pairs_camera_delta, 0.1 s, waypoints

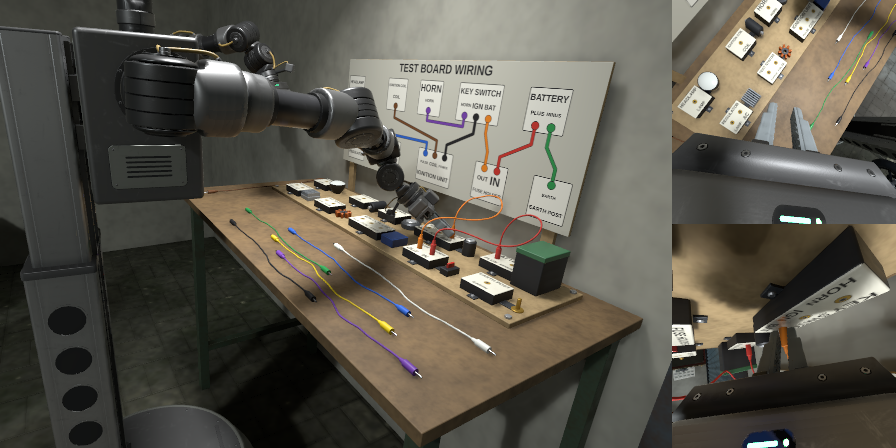R 292 18 1105, 73 68 5, 22 -30 93, 11. L -159 -322 1323, 38 92 0, -56 24 -79, 21. Base. Camera 415, 6 -94 -33

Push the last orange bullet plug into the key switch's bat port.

R: position x=+0 y=+3 z=+0 rotation rx=+0.0 ry=-0.4 rz=+1.0 grip=-11 | L: position x=+2 y=+0 z=+1 rotation rx=+0.3 ry=+0.6 rz=+0.2 | base forward=+0 left=+0 turn_left=+0.0
